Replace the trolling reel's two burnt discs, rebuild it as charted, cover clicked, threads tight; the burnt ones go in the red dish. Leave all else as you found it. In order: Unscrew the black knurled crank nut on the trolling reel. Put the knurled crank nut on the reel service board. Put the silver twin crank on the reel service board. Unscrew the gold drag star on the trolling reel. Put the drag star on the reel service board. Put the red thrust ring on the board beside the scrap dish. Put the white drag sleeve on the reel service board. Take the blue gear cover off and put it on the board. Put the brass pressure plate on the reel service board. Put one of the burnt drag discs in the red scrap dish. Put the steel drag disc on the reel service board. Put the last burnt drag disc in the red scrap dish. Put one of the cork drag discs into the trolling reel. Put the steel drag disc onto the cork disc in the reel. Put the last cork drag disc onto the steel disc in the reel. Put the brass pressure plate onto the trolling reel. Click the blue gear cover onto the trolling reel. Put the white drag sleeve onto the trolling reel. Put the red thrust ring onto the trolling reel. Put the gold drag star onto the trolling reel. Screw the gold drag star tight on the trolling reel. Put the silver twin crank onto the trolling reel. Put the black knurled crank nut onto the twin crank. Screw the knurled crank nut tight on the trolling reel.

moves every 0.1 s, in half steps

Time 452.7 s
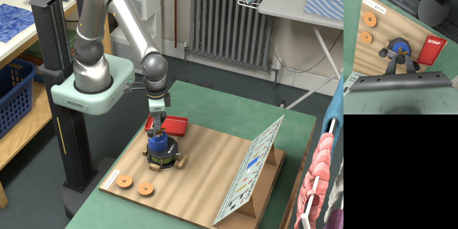C541 R486758535500600500479500598024e442663605

R502500500500392500500
R502500500500392500500
R502500500500390500500
R502500500500390500500
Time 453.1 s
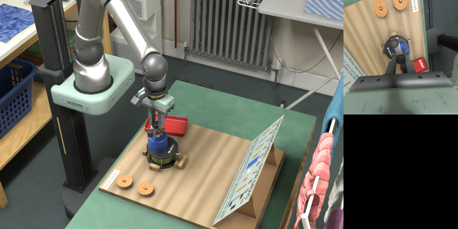C541 R486758534500600500413500550024e439663603

R502500500500390500500
R500500500500398500500
R500500500500438500500
R500500500500478500500
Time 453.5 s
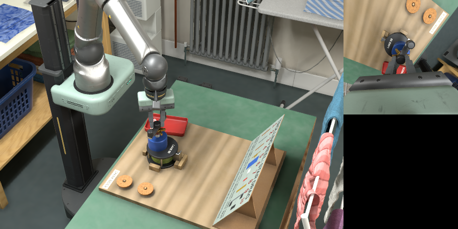C541 R486758534500600500401500484024e437663601

hold
hold
R500500500500502500512
hold
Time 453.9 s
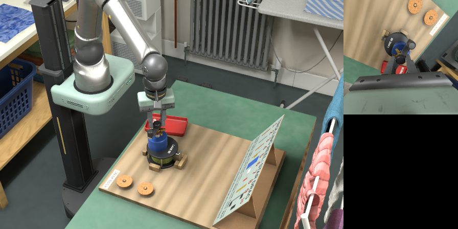C541 R486758534500600500402500482036e437663601

R500500500500508500500
R500500500500546500500
R500500500500588500500
R500500500500606500500
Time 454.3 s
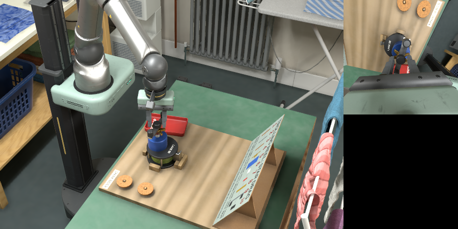C541 R486758534500600500401500517036e438663602

R500500500500608500500
R500500500500610500500
R500500500500610500500
R500500500500608500500
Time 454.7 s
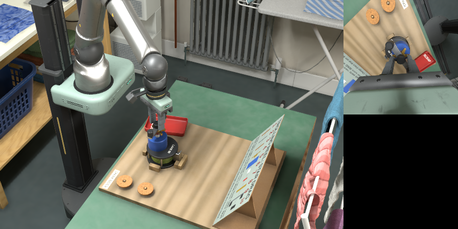C541 R486758534500600500447500585036e441663604

R500500500500608500500
R500500500502610500500
R500500500502610500500
R500500500500608500500
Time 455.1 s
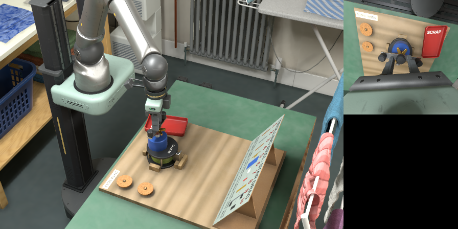C541 R486758534500600500527500596036e444663606

R500500502500608500500e520500515
R500500500500610500500
R502500500500610500500
R500500500500608500500
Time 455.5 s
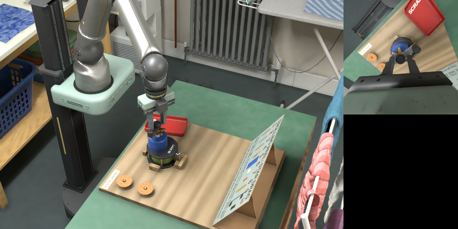C541 R487758534500600500590500544036e448663608

R500500500500608500500
R500502500500610500500
R500500500500608500500
R500500500500608500500
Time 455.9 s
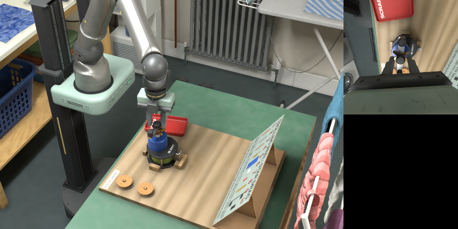C541 R486758535500600500593500463036e451664610

R500500500500610500500
R500500500500610500500
R500500500500602500500
R500500500500562500500
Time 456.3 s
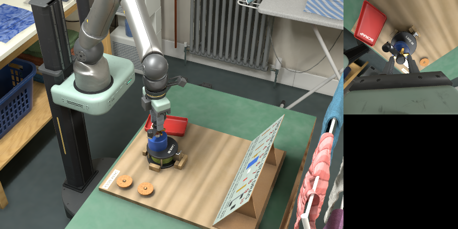C541 R486758535500600500537500407036e456665613

hold
R498500500500502500500
R498500500500500500464
hold
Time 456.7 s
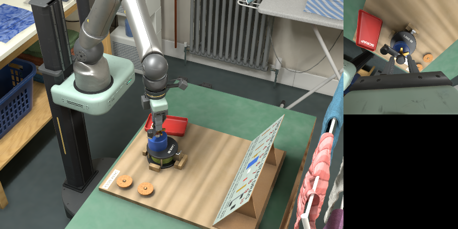C541 R486758535500600500528500404024e456665613

R500500500
hold
R500500500500492500500
R500500500500454500500
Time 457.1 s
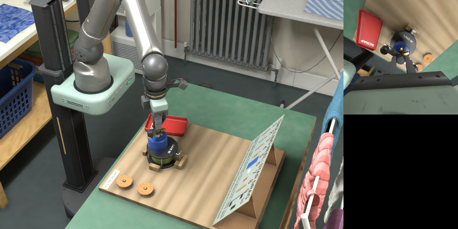C541 R486758535500600500530500405024e456665613

R500500500500412500500
R500500500500394500500
R500500500500392500500
R500500500500390500500
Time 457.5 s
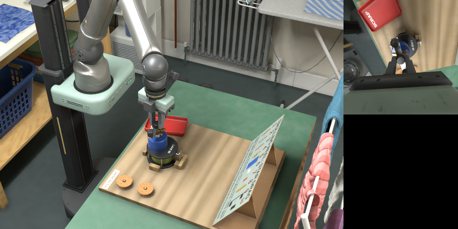C541 R486758535500600500587500450024e452664610

R500500500500390500500
R500500500500392500500
R500500500500392500500
R500500500500390500500
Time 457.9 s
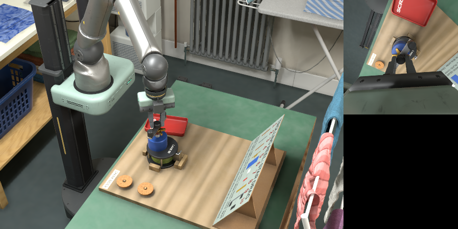C541 R486758535500600500595500531024e448663608

R500500500500390500500
R500500500500392500500
R500500500500392500500
R500500500500392500500
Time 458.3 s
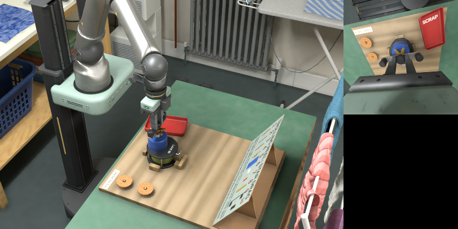C541 R486758535500600500541500591024e445663606

R500500500500390500500
R500500500500390500500
R500500500500390500500
R500500500500390500500
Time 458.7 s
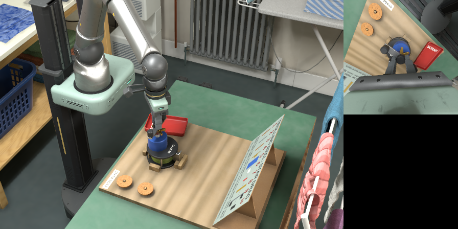C541 R486758535500600500459500591024e442662604

R500500500500392500500
R500500500500392500500
R500500500500390500500
R500500500500390500500
